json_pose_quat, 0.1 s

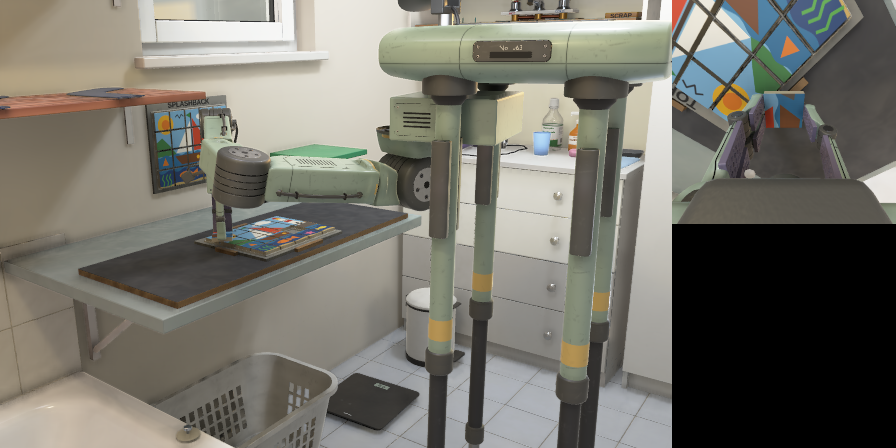R 674 47 74, 1 0 -100, -57 82 0, 46. Base. Camera -276 1239 490, 46 -85 -26, -88 -47 -2
{"arm": {"position": [0.674, 0.047, 0.074], "rotation": [0.004, -0.297, 0.955, 0.001], "gripper": 0.046}, "base": [0.000, 0.000, 0.000]}

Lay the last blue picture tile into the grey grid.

{"arm": {"position": [0.650, -0.010, 0.074], "rotation": [-0.001, -0.411, 0.912, -0.001], "gripper": 0.039}}
